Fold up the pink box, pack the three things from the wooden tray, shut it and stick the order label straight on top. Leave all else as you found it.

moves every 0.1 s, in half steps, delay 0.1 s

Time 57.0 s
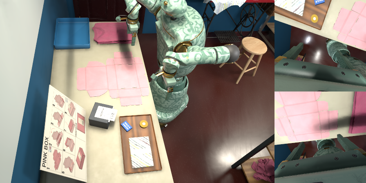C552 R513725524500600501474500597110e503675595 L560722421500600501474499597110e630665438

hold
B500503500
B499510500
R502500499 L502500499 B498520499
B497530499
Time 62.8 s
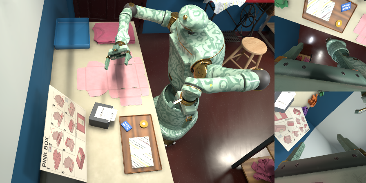C552 R486709444476502403575437480110e510704570 L575715377500600501475499597110e646658393

R356578595476582418500e501540522
R373578608477582422500e502532519
R396574615478580427500e502526516
R421566614480576433500
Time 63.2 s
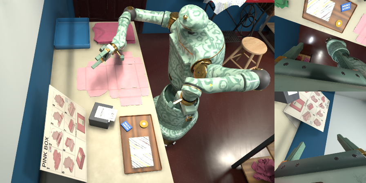C552 R458724464431515429511406469110e511711574 L575715377500600501475499597110e646658393

R446554611483572438500
R470548603488566441500
R489544596492558446500e502510506
R503546588496548448500e502516506
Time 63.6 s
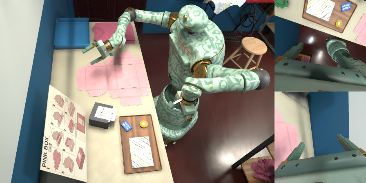C552 R448736486417544465458410487110e511714576 L575715377500600501475499597110e646658393

R514548582500540450500e503516508
R522550576504536452500e503514508
R528550571506532455500e503514508
R532550563509526458500e503516508
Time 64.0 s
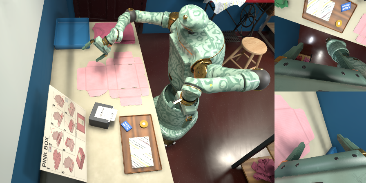C552 R450745501428568484431427502110e512716578 L575715377500600501475499597110e646658393

R533546560510520463500e503516510
R534542555509516466500e503516510
R529536546508514471500e504516509
R526530538506512475500e505512506
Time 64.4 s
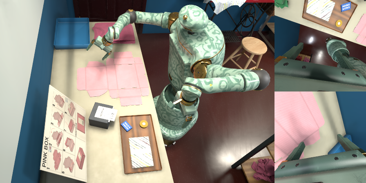C552 R458756514450586500414450511110e513721581 L574715377500600501475499597110e646658393

R523522530506508481500e504510505
R518516524504506485500e502508506
R514512515504504489500e501506502
R506504508
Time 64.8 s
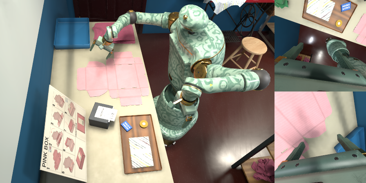C552 R462761520462592505409461515110e514722582 L575715377500600501475499597110e646658393

hold
hold
hold
R502500499500500500460 L482516523501516502490e494526472
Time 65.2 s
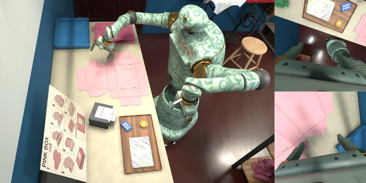C552 R463761521463593506409462515110e514722582 L575715377500600501475499597110e646658393

R502502499499500498460 L465532544502530503500e482542453
R500504500499500498460 L457542552502538503500e470542453
R500504500500500500460 L455542554501538504500
R501502502500500500460 L456542555502538506500
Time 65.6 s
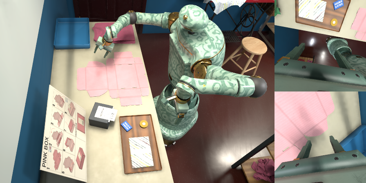C552 R463761521463593506408463515062e514723582 L569721384499600502492498600100e642664386

R501502502500498500467 L458540557504538505500
R501502502 L456540555504540505500
R500504500 L456542555504538505500
L456542555504538505500
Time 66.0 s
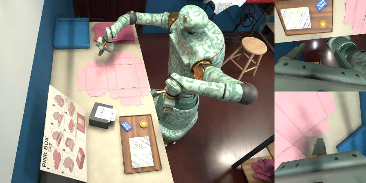C552 R463762521463593506408463514000e514723582 L558730397496600504523497597100e629669379

R502502499 L456542555504538505500
R501502502 L455540556505538506500
R501504502 L455540556505538506500
R500504500 L458542557504540505500
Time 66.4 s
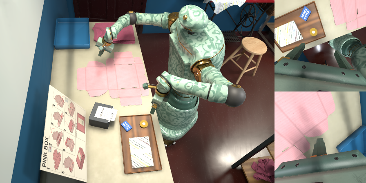C552 R463763521463593506408463514000e514724582 L549739408495600507548496587100e615669378

R502504499 L456542555504540505500
L456540555504538505500
R503502500 L456540555504538505500
R501502502 L458540557504538505500
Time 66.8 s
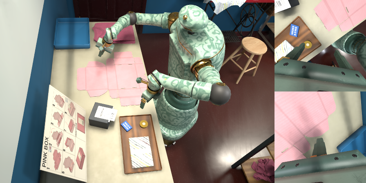C552 R463764521463593506408463514000e514724582 L540748419495599510571496571100e599669380

R500504500 L458542557505538506500
R500504500 L456540555505538506500
L456542555504538505500e428536514
R501502502 L456540555504538505500e430548513
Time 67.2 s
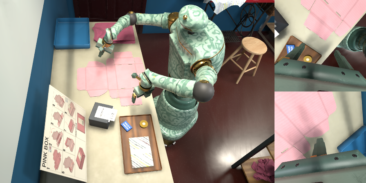C552 R463765521463593506408463514000e514725582 L530757431496599514587497549100e584674384

L456542555504538505500e432546519
R502502499 L456540555502538506500e435538526
R500502500 L458538551502536506500
L474524535502524503500
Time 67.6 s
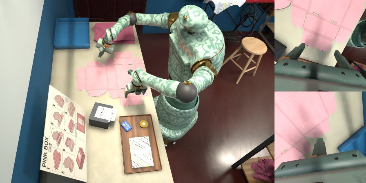C552 R463765521463593506408463514000e514725582 L521766442497599516597499523100e570682389

L490510513
R503498500
hold
hold
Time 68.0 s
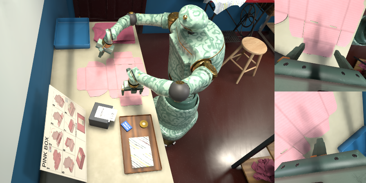C552 R463766521463593506408463514000e514725582 L519768445498598517599499516100e568684390

hold
R461508494 L499512498
R422518489 L499524496
R403524488 L498532494
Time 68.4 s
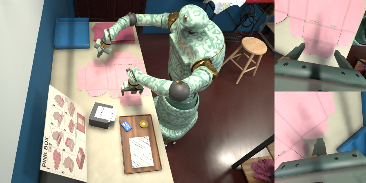C552 R455768520464593506408463514000e513726577 L519770444497598517599500516100e568685390

R406526488498502501500 L498532494
R426542491 L500530497501500502500
R447560492 L500532497
R472550496 L499532498
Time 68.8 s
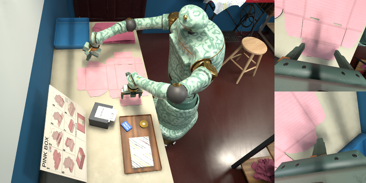C552 R439777518464593506408464515000e512728564 L518777443497598518599500516100e566689390

R489528498 L500530500
R497510500 L501518502
hold
hold
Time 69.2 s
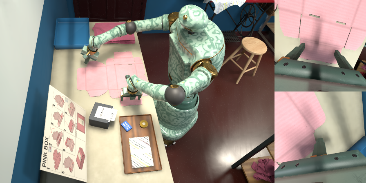C552 R438781518463593506408463515000e512730562 L518781443497598517599500516100e565691390

hold
R501498502 L502504499
L502510499
L502514499
L502518499
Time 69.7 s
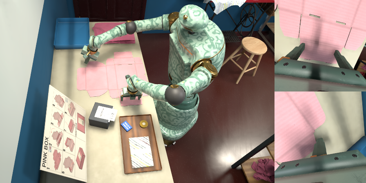C552 R438780518463593506409463515000e513730562 L518781443497598517599500516100e565691390

L502520499
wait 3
R499502498
R499506498 L502522499
R499508498
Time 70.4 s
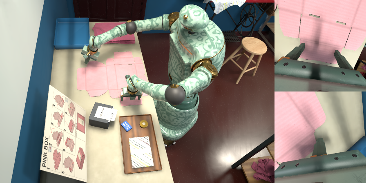C552 R438781518463593506409463515000e513730562 L518781443497598517599500516100e565691391

R499508498
R497510500
R498510501
R500510500
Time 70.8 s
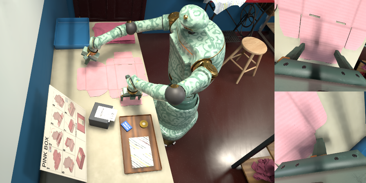C552 R438783518463593506409463515000e513731562 L518781443497598517599500516100e565691391

R499508498
R499502498
hold
hold
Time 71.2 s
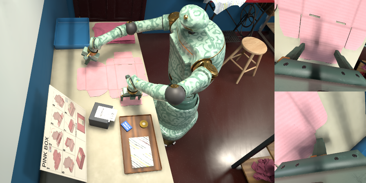C552 R438783518463593506409462515000e513731562 L518781443497598517599500516100e565691391

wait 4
R502502499
R506502501
R508502501
R511502502
R513502500
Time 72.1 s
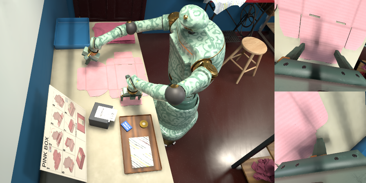C552 R439783518462593506409462515000e513732564 L518781443497598517599500516100e565691391

R496502498
hold
R495502494
hold
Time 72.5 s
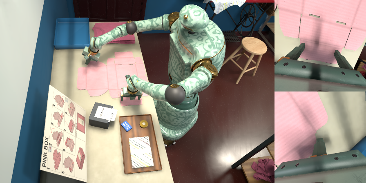C552 R439783519463593506409462515000e513732564 L518781443497598517599500515100e565691391

hold
hold
R502502499
R507502500
R511502502502498499500
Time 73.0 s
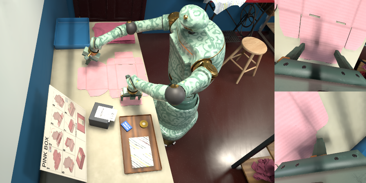C552 R440783518463593506409462515000e513732564 L518781443497598517599500515100e565691391

R511498502
R509482498492496499500
R508466497483494500500
R509456496473492500500
